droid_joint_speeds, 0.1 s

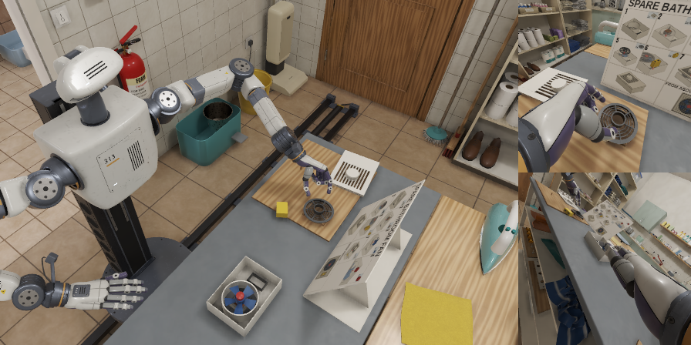R joints 40 111 -80 141 26 8 40, 329 -274 95, 27 27 -92, 66 65 39, 29, tips 55 104 74, 27 143 97, 5 153 102, -17 142 101, -40 123 85. L joints 53 82 -70 107 36 -35 112, 584 417 87, 45 -46 -76, -71 -70 0, 39, tips 15 -11 124, 15 -84 125, 6 -44 74, -10 -40 65, -21 -39 59. Torso joints 666. Base. Camera 922 -442 1156, -39 56 -74, 81 58 2

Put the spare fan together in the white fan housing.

[0.00, 0.00, -0.01, 0.00, 0.00, 0.00, 0.00, 0.69, 0.000, 0.000, 0.000, 0.000, 0.000, 0.000, 0.000, 0.000, 0.000, 0.000, 0.000, 0.000, 0.000, 0.000, 0.000, -0.01, -0.07, 0.00, -0.03, -0.06, -0.02, 0.04, 0.65, 0.000, 0.000, 0.000, 0.000, 0.019, 0.000, 0.000, 0.000, 0.000, 0.000, 0.000, 0.000, 0.000, 0.000, 0.000, 0.000, 0.000, 0.000, 0.00]
